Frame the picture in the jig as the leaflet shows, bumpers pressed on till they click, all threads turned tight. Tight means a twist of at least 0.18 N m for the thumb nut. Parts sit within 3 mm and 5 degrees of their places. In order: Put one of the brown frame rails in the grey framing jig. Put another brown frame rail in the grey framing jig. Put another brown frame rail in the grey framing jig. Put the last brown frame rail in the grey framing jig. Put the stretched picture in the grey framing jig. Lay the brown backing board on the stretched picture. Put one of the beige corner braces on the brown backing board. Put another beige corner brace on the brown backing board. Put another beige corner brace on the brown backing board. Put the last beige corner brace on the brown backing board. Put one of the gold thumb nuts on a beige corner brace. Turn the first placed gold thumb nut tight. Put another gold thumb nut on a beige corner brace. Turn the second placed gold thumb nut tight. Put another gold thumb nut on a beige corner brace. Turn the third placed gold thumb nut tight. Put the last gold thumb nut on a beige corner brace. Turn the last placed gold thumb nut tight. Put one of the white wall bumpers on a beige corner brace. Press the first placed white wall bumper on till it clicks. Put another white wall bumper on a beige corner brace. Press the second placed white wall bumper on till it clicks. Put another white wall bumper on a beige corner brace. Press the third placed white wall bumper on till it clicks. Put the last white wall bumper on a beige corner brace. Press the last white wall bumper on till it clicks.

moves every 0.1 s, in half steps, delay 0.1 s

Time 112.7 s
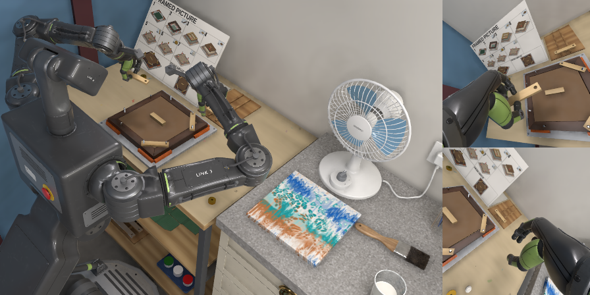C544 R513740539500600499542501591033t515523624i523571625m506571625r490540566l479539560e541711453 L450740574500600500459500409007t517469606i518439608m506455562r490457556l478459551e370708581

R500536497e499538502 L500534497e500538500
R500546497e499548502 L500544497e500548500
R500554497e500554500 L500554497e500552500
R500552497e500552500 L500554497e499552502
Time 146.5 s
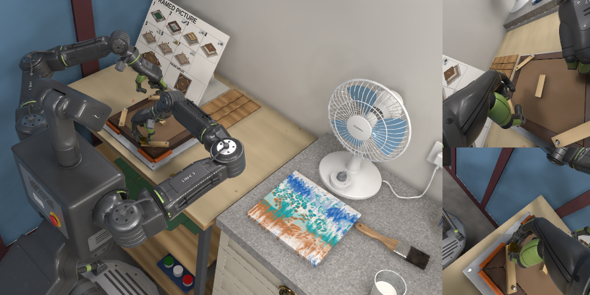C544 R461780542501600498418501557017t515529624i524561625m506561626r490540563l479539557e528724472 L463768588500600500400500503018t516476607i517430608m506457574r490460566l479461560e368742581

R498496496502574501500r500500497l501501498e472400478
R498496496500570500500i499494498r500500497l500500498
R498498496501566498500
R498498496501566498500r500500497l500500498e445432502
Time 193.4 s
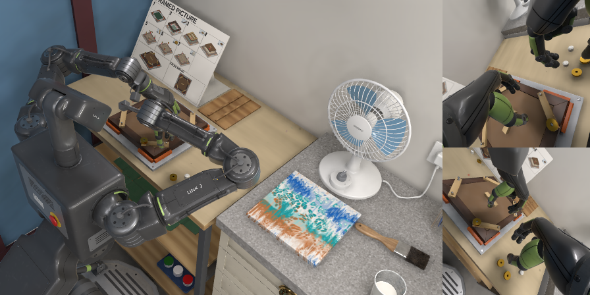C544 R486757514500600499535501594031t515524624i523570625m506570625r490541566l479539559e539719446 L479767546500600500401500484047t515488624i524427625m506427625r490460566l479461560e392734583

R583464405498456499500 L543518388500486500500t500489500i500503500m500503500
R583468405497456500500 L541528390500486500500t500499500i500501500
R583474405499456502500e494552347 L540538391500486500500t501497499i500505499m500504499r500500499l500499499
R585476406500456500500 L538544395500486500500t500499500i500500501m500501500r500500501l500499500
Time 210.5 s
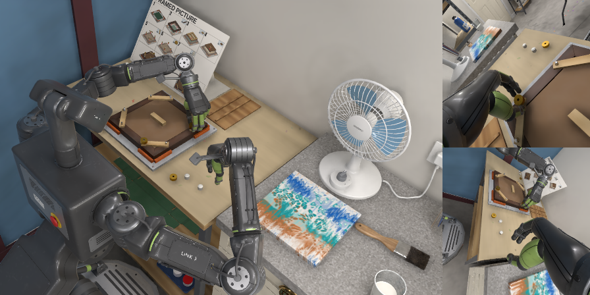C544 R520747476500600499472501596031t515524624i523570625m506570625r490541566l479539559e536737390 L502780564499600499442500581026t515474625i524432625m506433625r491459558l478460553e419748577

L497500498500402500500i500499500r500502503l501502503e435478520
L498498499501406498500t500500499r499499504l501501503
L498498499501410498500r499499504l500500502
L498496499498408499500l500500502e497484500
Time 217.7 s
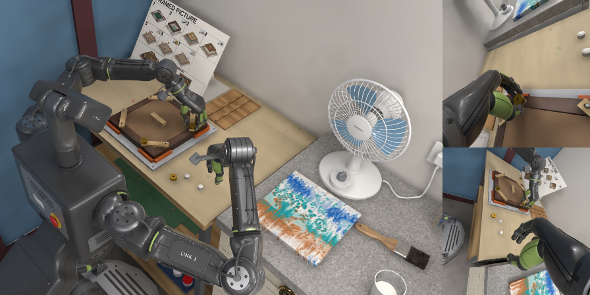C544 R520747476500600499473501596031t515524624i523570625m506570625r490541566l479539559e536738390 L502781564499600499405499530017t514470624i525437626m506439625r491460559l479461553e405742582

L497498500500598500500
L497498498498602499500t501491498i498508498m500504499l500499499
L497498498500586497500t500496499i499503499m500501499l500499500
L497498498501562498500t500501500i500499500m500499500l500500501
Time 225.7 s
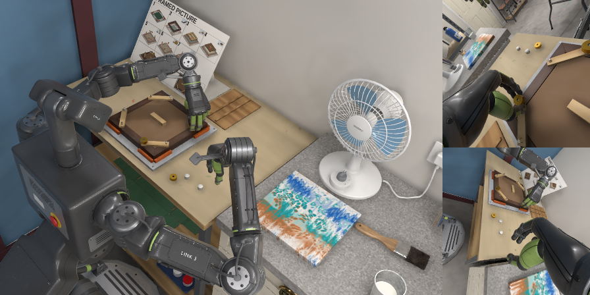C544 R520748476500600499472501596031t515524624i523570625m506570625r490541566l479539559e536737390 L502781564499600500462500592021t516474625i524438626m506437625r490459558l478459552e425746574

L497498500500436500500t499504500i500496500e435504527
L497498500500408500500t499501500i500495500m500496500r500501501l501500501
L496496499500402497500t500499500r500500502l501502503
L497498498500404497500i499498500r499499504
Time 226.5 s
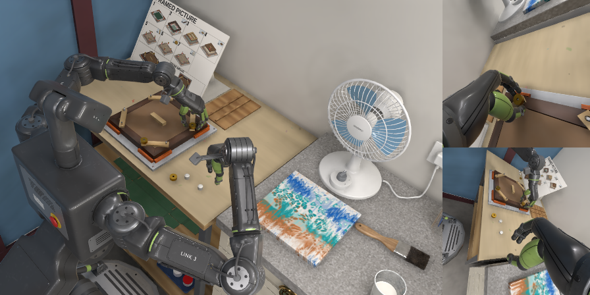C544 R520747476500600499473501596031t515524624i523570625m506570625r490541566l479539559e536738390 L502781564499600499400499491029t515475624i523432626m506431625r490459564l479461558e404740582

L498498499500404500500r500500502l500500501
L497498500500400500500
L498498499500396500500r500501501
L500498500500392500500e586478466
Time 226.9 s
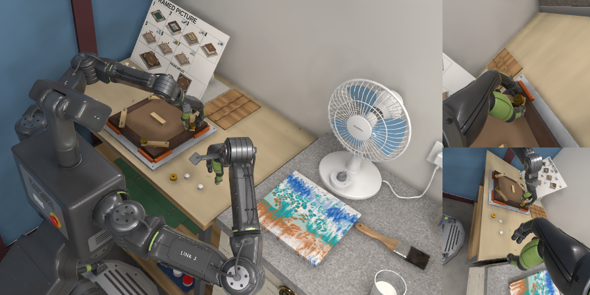C544 R520748476500600499472501596031t515524624i523570625m506570625r490541566l479539559e536737390 L502781564500600499426499433029t515475624i523432626m506431625r490459566l478461559e410738580

L500498500502394501500t500495500i500505500m500505500
L496498499500412503500i500506500e571480462
L496498499500438503500t500495500i500506500m500505500e550462466
L496496499502484501500t500495500i500506500m500501500e511460486
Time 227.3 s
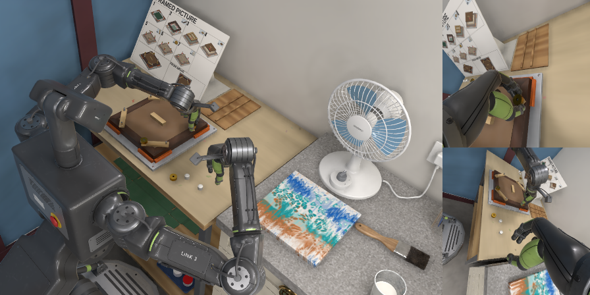C544 R520748476500600499473501596031t515524624i523570625m506570625r490541566l479539559e536737390 L502781564501600500486500401021t515471625i524437626m506435626r490460566l478461559e427734573

L496498499500530500500t500498499i500502499m500502499
L496498499499568502500t501493498i499504498m500505498r500500499l501499499
L497498500499594502500t500489496i499506497m500507497r500500497l501499497
L497498500500606500500t500488497
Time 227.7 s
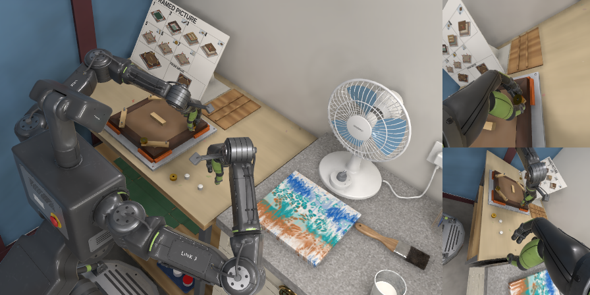C544 R520747476500600499472501596031t515524624i523570625m506570625r490541566l479539559e536737390 L502781564499600499449499414018t516470624i524438625m506437625r490460565l479461558e419730576

L496498499498606499500i499507499m500506498r500500497l501500497
L496498499498602499500t499488497i499506499r500500497
L497498500500596497500i499507498r500500497l500500498
L497498500500592497500r500500497l500500498e470522509
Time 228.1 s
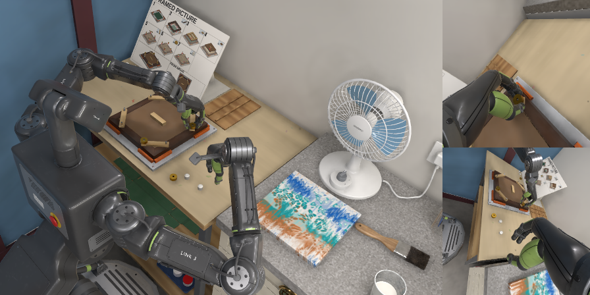C544 R520747476500600499472501596031t515524624i523570625m506570625r490541566l479539559e536737390 L502781564499600499404499471017t516469624i524438626m506436625r490460561l479460555e405736581

L499498502498590499500
L499498502498586499500r500499497l500499498
L500498500500586497500
L500498500498590499500e547544489
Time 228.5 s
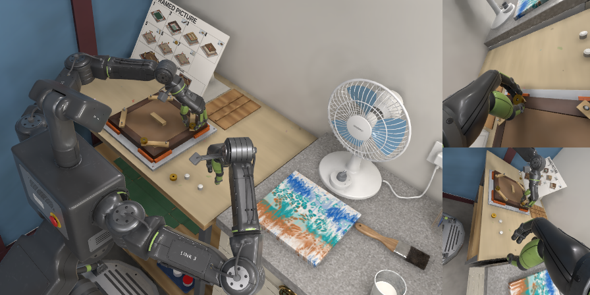C544 R520747476500600499473501596031t515524624i523570625m506570625r490541566l479539559e536737390 L502781564499600500406499535017t516470624i524439625m506437625r491459558l479460552e406742581

L499498502500596500500r499499499l500499499
L497498500500602500500t499489497i499505499
L498498499498590499500t500495499i499502499m500502499
L498498499497570500500t500501500i500500499m500499500r501501500l500501501
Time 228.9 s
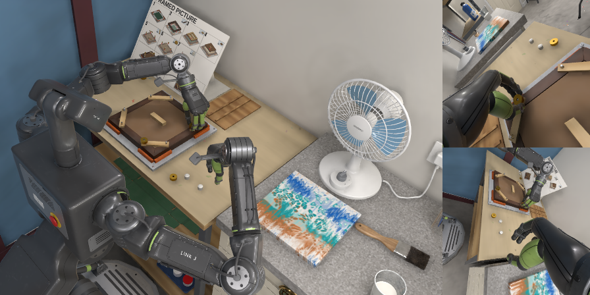C544 R520748476500600499472501596031t515524624i523570625m506570625r490541566l479539559e536737390 L502781564499600500444499583017t516470624i524439626m506437625r490459557l478459552e417746578

L498498499498544499500t500503500i500498500m500497500
Lt499504500i500496500m500495500
L497496498500504500500t499503500i500496500
Lt499502500
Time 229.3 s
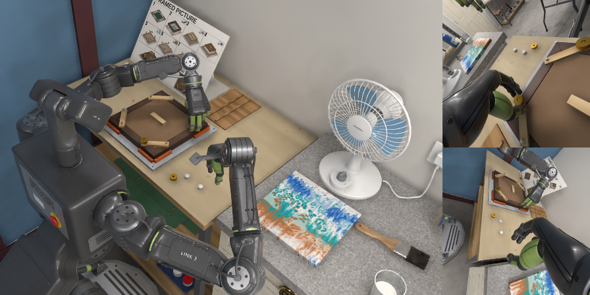C544 R520748476500600499472501596031t515524624i523570625m506570625r490541566l479539559e536737390 L502781564500600499468501595025t517474625i524435625m506433625r491460557l478460552e427746573

Li500497500r500501502l501500502
Lt499500500r499499505l501502503
L497498500500494500500r499499505l501502503
L499498502500474500500r500501504l500502503
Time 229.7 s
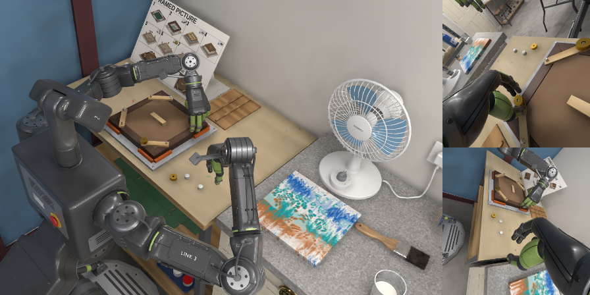C544 R520747476500600499472501596031t515524624i523570625m506570625r490541566l479539559e536737390 L502781564499600500467500595028t516475625i524432625m507431625r490460560l479461555e427746573

L498500503500448500500r500501503l500500502e452502525
L498500503500422500500r500500502
L496498502500404500500r500500502l500500501
L496496499498402499500r500500502l500500502
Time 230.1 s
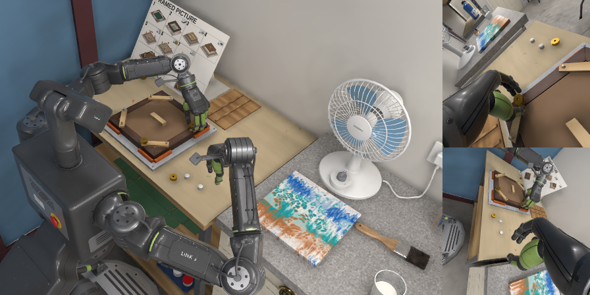C544 R520748476500600499473501596031t515524624i523570625m506570625r490541566l479539559e536738390 L502781565499600500430499571028t515475625i524432625m506431625r490460564l479462557e417747578

L497496498498406499500
L498498499500408500500e463464509
L498498499500410500500l500499501
L498498499500410500500e504480498
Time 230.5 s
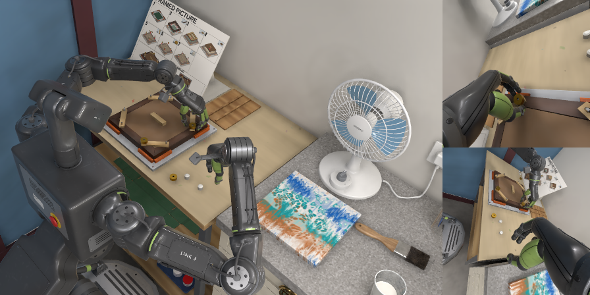C544 R520747476500600499472501596031t515524624i523570625m506570625r490541566l479539559e536737390 L502781565499600499400499501028t515475625i524432625m506431625r490460566l478461559e404740582

L498498499500410500500
L498496499501406498500
L498496499501400498500
L500498500500396500500
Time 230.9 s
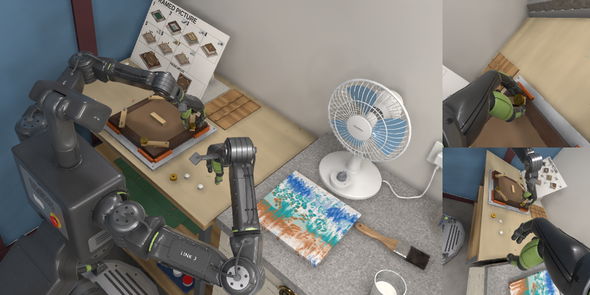C544 R520747476500600499472501596031t515524624i523570625m506570625r490541566l479539559e536738390 L502781564500600499423500436028t515475625i524432625m506431625r490460566l478461560e411737580

L499498502499392502500e587480464
L497498500502398501500t500494500i500504500m500505500
L497498498502420501500e568480462
L497500498500450503500t500494500i500504500m500505500e542478472
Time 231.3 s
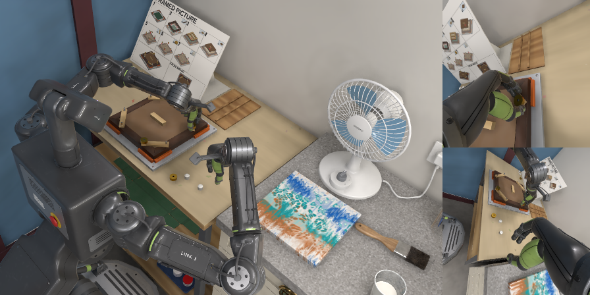C544 R520748476500600499472501596031t515524624i523570625m506570625r490541566l479539559e536737390 L503781564501600500477500403024t515472625i524434625m506434625r490460566l478461560e424735574

L496496502500496503500t500501500i500505500m500501500
L496498502499542502500
L497500500498578499500i500505500
L496500499500598500500t500495499i499500500m500502499
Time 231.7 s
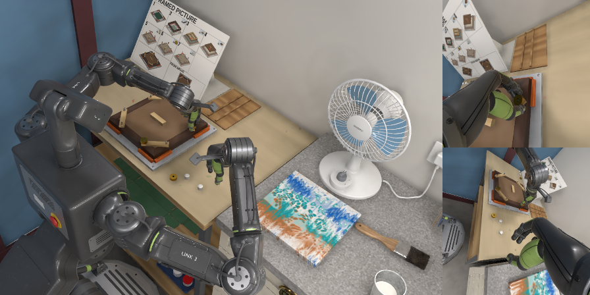C544 R520748476500600499472501596031t515524624i523570625m506570625r490541566l479539559e536737390 L503781565500600499469499405021t515473625i524438625m507436626r490460566l478461560e426732573

L496498499500606500500t500489498i499502499m500504499r500499499l501500499
L496498499498606499500t500485496i499505498m500506498r500500497l501500497
L497498500498600499500t500485496i499508498
L497498500498594499500m499506498r500500497l501500497e457518512
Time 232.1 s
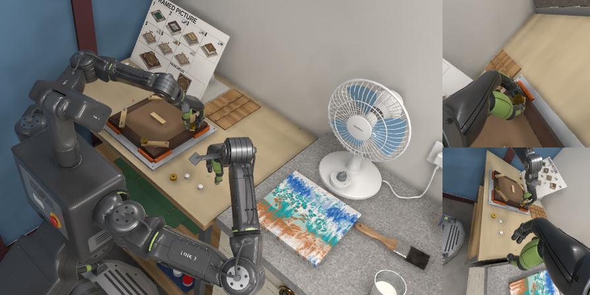C544 R520747476500600499472501596031t515524624i523570625m506570625r490541566l479539559e536737390 L502781564499600499412499453018t516470625i524437626m507437625r490460564l479461558e410736580

L497498500498592499500r500500497l501500497
L500498500498590499500i499508497
L500498500498590499500t499487496r500500497l500500498
L497498500498592499500
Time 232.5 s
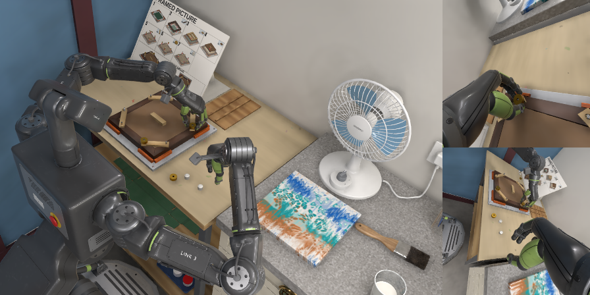C544 R520747476500600499472501596031t515524624i523570625m506570625r490541566l479539559e536737390 L502781564498600500402498518018t516470625i524437626m506438625r491460561l480461555e404741582

L497498500498594499500t499486496m500504498r499500497l500500498
L498498499498600499500
L498498499498600499500t500491498i499505499m500503499r500499499
L498496499498580499500t500498500i500501500m500501500r500500501l500500501
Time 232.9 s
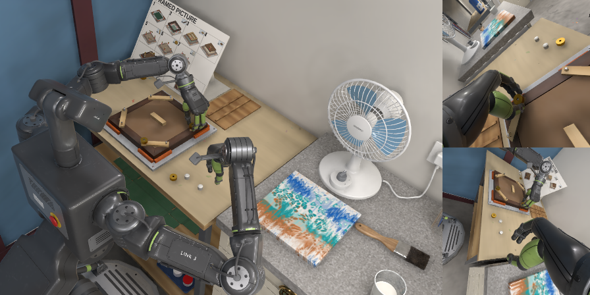C544 R520747476500600499472501596031t515524624i523570625m506570625r490541566l479539559e536737390 L502781565499600500438500578018t516470625i524437625m506438625r490460558l479461553e415746579

L498496499500548500500t500502500i500499500m500499500
L498498499500502500500t500503500i500497500m500497500r500500501
L497498500499458502500t500504500i500495500m500495500
L494498501500422500500i500496500
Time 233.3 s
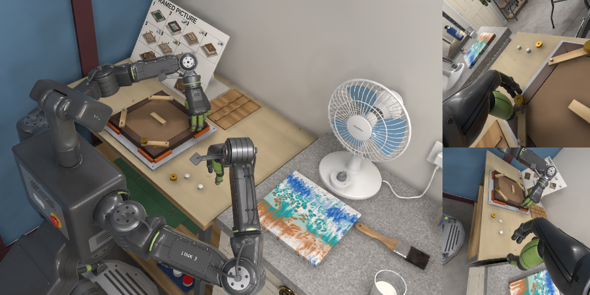C544 R520748476500600499472501596031t515524624i523570625m506570625r490541566l479539559e536737390 L503781564499600499456500590023t516473625i524435626m506435625r490460559l479461554e424746574

L496498499500404500500r500500501l501500501e415492533
L497498498500402500500r500500503l500500502
L498496499500406500500t499500499r500500504
L498496499501408498500l500500502
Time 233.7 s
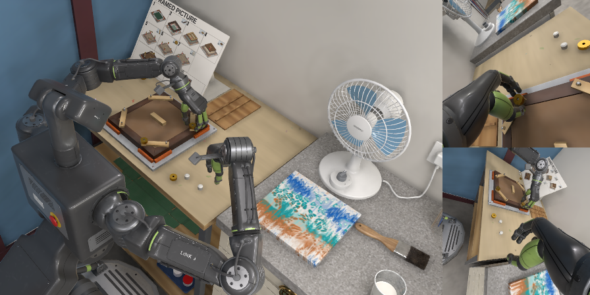C544 R520747476500600499472501596031t515524624i523570625m506570625r490541566l479539559e536737390 L502781565498600500406499533028t516475625i524432626m506432625r491460562l478461555e407744581

L498498499500410497500r499499504
L498498499498410499500i499500500r500500502l500500502
L498498499500410500500r500500502
L498498499500406500500l500500502
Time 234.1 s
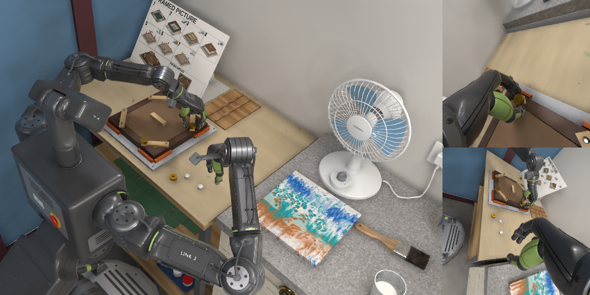C544 R520747476500600499472501596031t515524624i523570625m506570625r490541566l479539559e536737390 L502781565499600499403499476028t515475624i524431626m506432625r490460565l478461557e404740582

L498498499500400500500
L500496500500396500500
L499498502502394501500l501500501
L497498500502400501500t500496500i500506500m500505500
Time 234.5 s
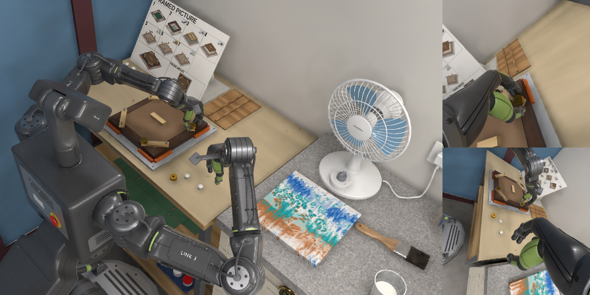C544 R520748476500600499472501596031t515524624i523570625m506570625r490541566l479539559e536737390 L502781565501600499453500411028t515475624i523431626m506432625r490460566l479461559e420736576

L497498498500418503500e568484462
L496498499500450503500t500496500i500506500m500505500e544470471
L494496501502498501500t500501500i500506500m500505500
L494498501500542500500i500506500m501500500
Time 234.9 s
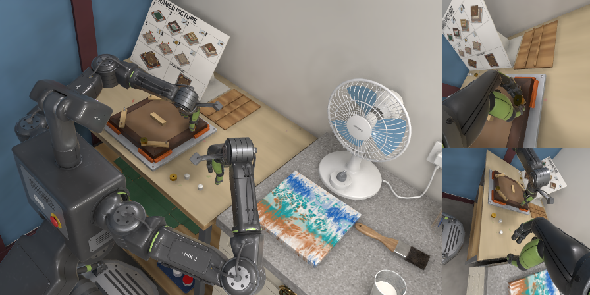C544 R520748476500600499472501596031t515524624i523570625m506570625r490541566l479539559e536738390 L503781565500600500490500400021t515472624i523437626m506437626r490460566l479461559e429733571

L496500499497576500500t500497499i500502499m500501499
L497500498497598500500t500491498i499503498m500503498r500499499l500500499
L498500499500606500500t501487497i499507497m500505498r500500497l500500497
L498498499500604500500t501488497i499509497m500505498
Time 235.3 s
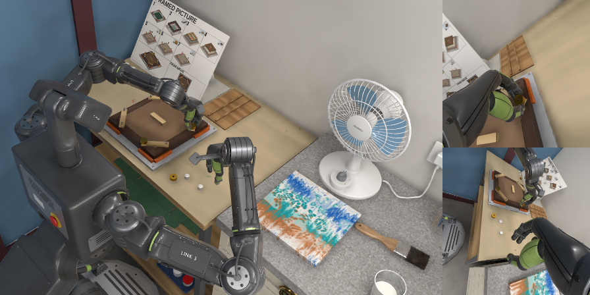C544 R520747476500600499472501596031t515524624i523570625m506570625r490541566l479539559e536737390 L502781565500600499436499423019t515472624i524438626m506439625r490460565l479461559e417734577

L498498499498600499500r500500497l501500497
L498498499498596499500r500500497
L496498499498594499500l500500498
L496498499498590499500r500500497l500500498
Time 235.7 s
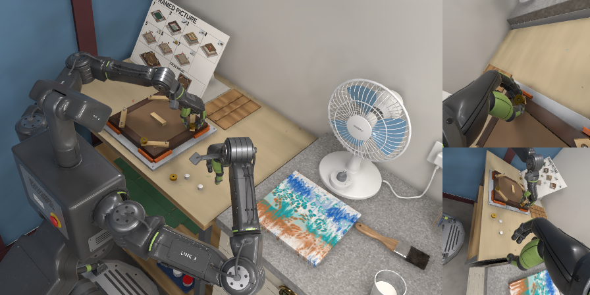C544 R520747476500600499472501596031t515524624i523570625m506570625r490541566l479539559e536738390 L502781564499600500400499494017t515471624i524438626m506439624r491460561l479461555e404740582

L497498500498590499500
L498498499498592499500r500499497l500499498
L497498500498594499500
L497498500498600499500
